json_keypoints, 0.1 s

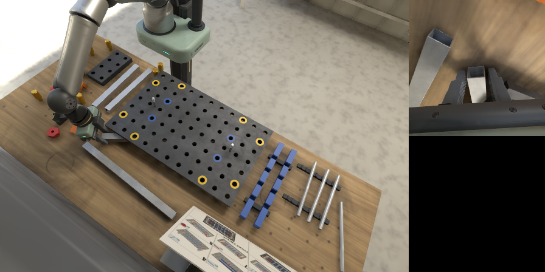R 653 215 17, -14 22 -97, -83 -56 -1, 34. Base. Camera 837 715 807, -44 -21 -87, -54 84 7
{"arm": {"points": [670.0, 188.9, 133.2, 675.6, 230.2, 17.5, 630.8, 199.9, 17.2]}, "base": [0.0, 0.0, 0.000]}

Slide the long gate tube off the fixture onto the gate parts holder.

{"arm": {"points": [670.0, 188.8, 133.1, 661.5, 220.6, 17.3, 644.9, 209.3, 17.1]}}
